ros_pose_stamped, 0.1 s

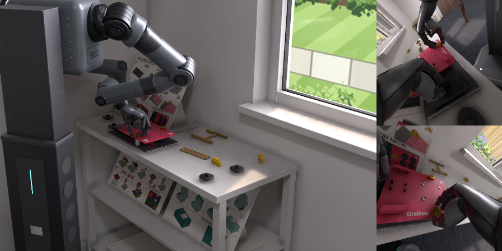R 338 -156 64, 0 0 -100, 42 -91 0, 28, tips 16 25 123, 26 70 125, 6 68 124, -13 40 62. L 481 -47 47, 0 0 -100, 52 86 -1, 9, tips 17 -33 123, 24 -57 125, 6 -58 125, -14 -43 56. Base. Camera -1542 -1036 849, 89 31 -34, 33 -94 0
right_pose: {position: {x: 0.3377, y: -0.1559, z: 0.0638}, orientation: {x: 0.977, y: 0.215, z: 0.000, w: 0.001}}
right_gripper: {position: 0.0276}
right_thumb: {thumb_x: 0.0163, thumb_y: 0.0248, thumb_z: 0.1232}
right_index: {index_x: 0.0256, index_y: 0.0702, index_z: 0.1248}
right_middle: {middle_x: 0.0056, middle_y: 0.0677, middle_z: 0.1237}
right_ring: {ring_x: -0.0132, ring_y: 0.0404, ring_z: 0.0624}
left_pose: {position: {x: 0.4814, y: -0.0467, z: 0.0473}, orientation: {x: -0.269, y: -0.963, z: 0.003, w: 0.001}}
left_gripper: {position: 0.0085}
left_thumb: {thumb_x: 0.0166, thumb_y: -0.0326, thumb_z: 0.1232}
left_index: {index_x: 0.0244, index_y: -0.0574, index_z: 0.1248}
left_middle: {middle_x: 0.0056, middle_y: -0.0578, middle_z: 0.1249}
left_ring: {ring_x: -0.0136, ring_y: -0.0430, ring_z: 0.0563}
base: {forward: 0.0000, left: 0.0000, turn_left: 0.000}

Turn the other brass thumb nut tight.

right_pose: {position: {x: 0.3387, y: -0.1556, z: 0.0637}, orientation: {x: 0.975, y: 0.224, z: 0.000, w: 0.001}}
right_gripper: {position: 0.0304}
right_thumb: {thumb_x: 0.0163, thumb_y: 0.0228, thumb_z: 0.1242}
right_index: {index_x: 0.0254, index_y: 0.0697, index_z: 0.1248}
right_middle: {middle_x: 0.0056, middle_y: 0.0701, middle_z: 0.1247}
right_ring: {ring_x: -0.0132, ring_y: 0.0404, ring_z: 0.0664}
left_pose: {position: {x: 0.4822, y: -0.0455, z: 0.0432}, orientation: {x: -0.269, y: -0.963, z: 0.001, w: 0.000}}
left_gripper: {position: 0.0000}
left_thumb: {thumb_x: 0.0193, thumb_y: -0.0506, thumb_z: 0.1172}
left_index: {index_x: 0.0245, index_y: -0.0476, index_z: 0.1215}
left_middle: {middle_x: 0.0056, middle_y: -0.0490, middle_z: 0.1209}
left_ring: {ring_x: -0.0135, ring_y: -0.0430, ring_z: 0.0564}
